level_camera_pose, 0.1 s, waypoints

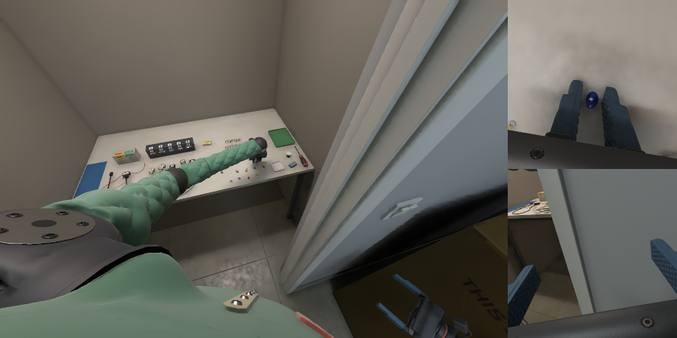R 450 731 95, -67 7 74, 74 -5 67, 110. L 11 878 838, -9 94 33, 96 0 26, 21. Camera 892, 0 75 66, 100 0 0
R613683274433507574574495567110 L503719460491594533596500526021

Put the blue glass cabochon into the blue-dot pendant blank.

R612683274 L503720460492594533596499526018
